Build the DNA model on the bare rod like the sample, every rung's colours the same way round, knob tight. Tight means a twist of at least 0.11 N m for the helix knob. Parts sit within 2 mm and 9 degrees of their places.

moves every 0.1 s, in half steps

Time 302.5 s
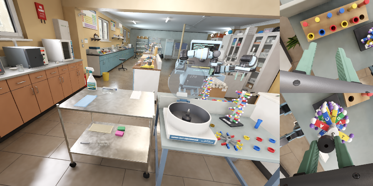C523 R700571569500600500477500403028e629526599 L755573537484597480422501563036e822547591

R496508482
R499508490
R499508496
R500508500
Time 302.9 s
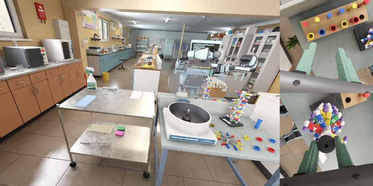C523 R700573566500600500477500403028e630527598 L755573537484597480422501563036e822547591

R500508500
R500508500
R500508500
hold
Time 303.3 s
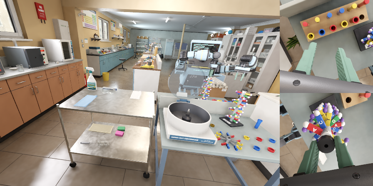C523 R700574566500600500477500403028e629528598 L755573537484597480422501563036e822547591

hold
hold
R500502500
R500506500
R500508500
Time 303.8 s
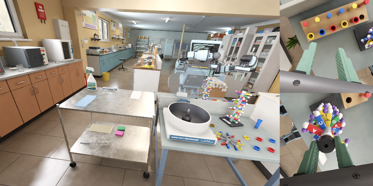C523 R700575566500600500477500403028e629528598 L755573537484597480422500563036e822547591

R500500500
hold
hold
hold
hold
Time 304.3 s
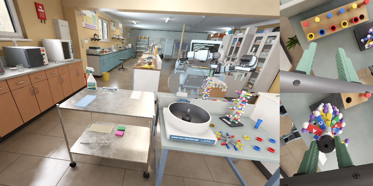C523 R700575566500600500477500403028e629528598 L755573537484597480422501563036e822547591

hold
R500500500500508500500
R500500500502544500500
R500500500502582500500
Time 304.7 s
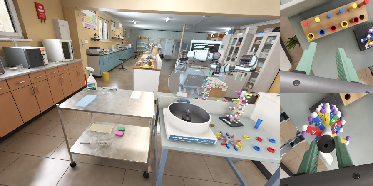C523 R700575567500600500464500407028e629527598 L755573537484597480422501563036e822547591

R500500500500600500500
R500500500500604500500e505470520
R500500500502606500500
R500500498502606500500e503486510
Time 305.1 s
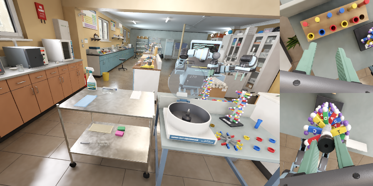C523 R700575567501600500410501457028e630522601 L755573537484597480422500563036e822547591

R500500498500604502500
R498500498500604502500e500498500
R498500498500606500500e498502498
R498500498502606500500e497506496
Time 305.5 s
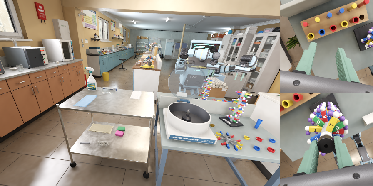C523 R700575567500600500409501542028e630521602 L755573537484597480422500563036e822547591

R498500498502606500500
R498500500502604502500e500500500
R498500500502606502500
R500500498502598500510
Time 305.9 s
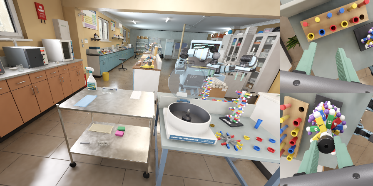C523 R700575566500600500464500593028e631521602 L755573537484597480422500563036e822547591

R500500500500562500500
R500500500500522500500
hold
R500500500500492500500
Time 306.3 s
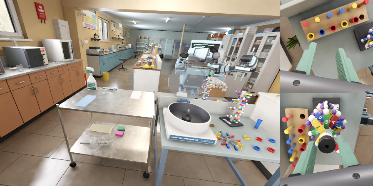C523 R700575566501600500482500598038e631519604 L755573537484597480422501563036e822547591

R500500502500454500500e491530479
R500500500498412500500
R498502498498392500500
R498500500498386500500
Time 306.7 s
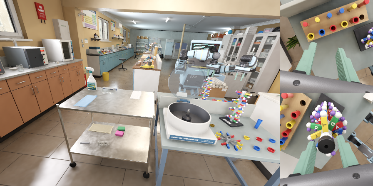C523 R700575566500600500426500568038e629525599 L755573537484597480422501563036e822547591

R500500500498386500500
R500500500498388500500
R500500500498390500500e498522488
R500500500500390500500e499512494
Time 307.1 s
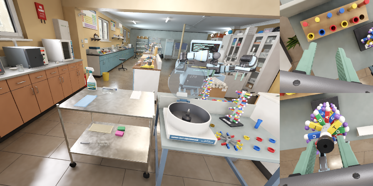C523 R700575566500600500400500502038e629531596 L755573537484597480422501563036e822547591

R500500500500390500500
R500500500498388500500
R500502500498388498500
R500500500500388498500
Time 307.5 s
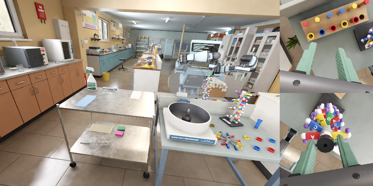C523 R700575566501600500438500421038e629536594 L755573537484597480422501563036e822547591

R500500500498388500500e501518492
R500500500498386500500
R500500500498386500500
R498502498500386500500
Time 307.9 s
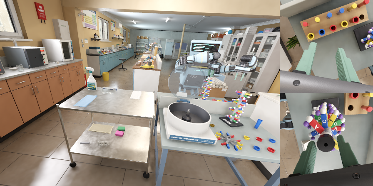C523 R700575566500600500507500400038e629540592 L755573538484597480422501563036e822547591

R500500500500388500500
R500500500498386500500e505516493
R500500500498386500500
R500502500498386500500e501512496
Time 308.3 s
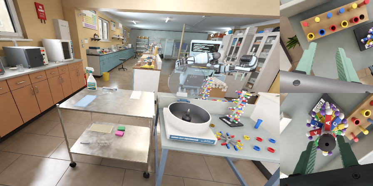C523 R700575566500600500579500439038e630545590 L755573537484597480422500563036e822547591

R500500500500390500500e502506498
R500500500500390500500e498496502
R500500500500392500500e497490505
R500500500498392500500
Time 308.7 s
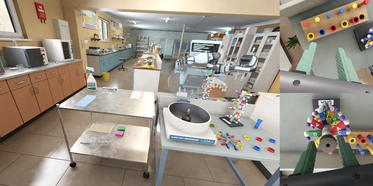C523 R700575566500600500599500515038e630544590 L755573537484597480422500563036e822547591

R500500500498422500500
R500500500500466500500
R500500500
R500500500500500500462
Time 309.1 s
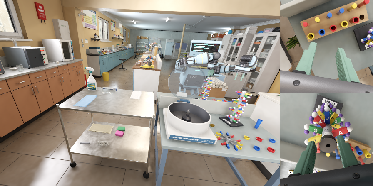C523 R700575566500600500588500548036e630546590 L755573537484597480422501563036e822547591

R500500500500502500500
hold
hold
hold
hold
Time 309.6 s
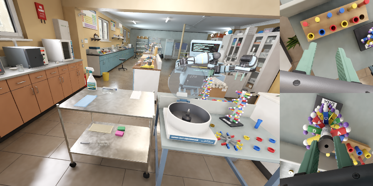C523 R700575567500600500588500548027e630546590 L755573538484597480422500563036e822547591

R498500498500546500500e495476509
R498500498502592500500
R496500499502610500500
R496500499502612500500e491476511
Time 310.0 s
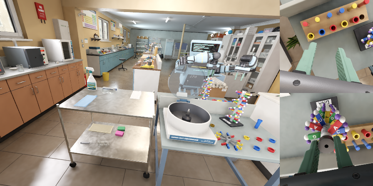C523 R700575567500600500599500488027e629541591 L755573538484597480422500563036e822547591

R498500498502614500500
R498500498502614500500
R498500498502614500500
R496500499502614500500
